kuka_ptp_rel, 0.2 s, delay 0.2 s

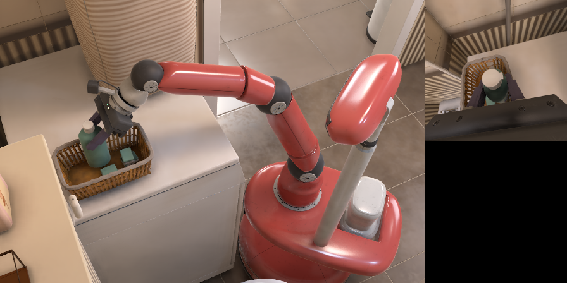R joints -21 17 16 54 3 62 -10, 575 353 974, 53 51 -68, 69 -72 0, 40. Torso joints 190. Camera 62 920 1973, 19 -54 -82, -94 -35 2

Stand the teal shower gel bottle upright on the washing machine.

PTP_REL {A1 0.61, A2 -0.82, A3 0.03, A4 -4.09, A5 0.46, A6 4.94, A7 -0.13}
GRIP(0.0)
